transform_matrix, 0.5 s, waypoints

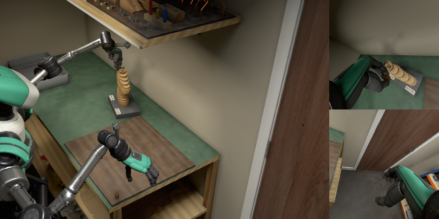R 524 -362 278, 1 0 -100, 98 -21 1, 61, tips 15 9 124, 21 85 126, 4 85 125, -12 86 122, -28 88 109. L 573 466 304, 1 -1 -100, -44 -90 0, 10, tips 15 -32 124, 24 -57 125, 5 -57 125, -10 -43 56, -22 -42 51. Base. Camera 318 -1337 1248, 23 80 -56, 97 -26 3
right matrix: 0.214 0.977 0.012 0.524 0.977 -0.214 0.002 -0.362 0.005 0.011 -1.000 0.278; gripper: 0.061; thumb: 0.015 0.009 0.124; index: 0.021 0.085 0.126; middle: 0.004 0.085 0.125; ring: -0.012 0.086 0.122; little: -0.028 0.088 0.109
left matrix: 0.897 -0.443 0.006 0.573 -0.443 -0.897 -0.007 0.466 0.009 0.003 -1.000 0.304; gripper: 0.010; thumb: 0.015 -0.032 0.124; index: 0.024 -0.057 0.125; middle: 0.005 -0.057 0.125; ring: -0.010 -0.043 0.056; little: -0.022 -0.042 0.051
base: 0.000 0.000 0.000

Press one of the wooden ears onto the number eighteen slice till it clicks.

right gripper: 0.062; thumb: 0.015 0.008 0.124
left matrix: 0.949 -0.314 0.008 0.587 -0.314 -0.949 -0.001 0.529 0.008 -0.002 -1.000 0.306; gripper: 0.000; thumb: 0.015 -0.045 0.120; index: 0.022 -0.050 0.123; middle: 0.005 -0.051 0.122; little: -0.021 -0.042 0.051
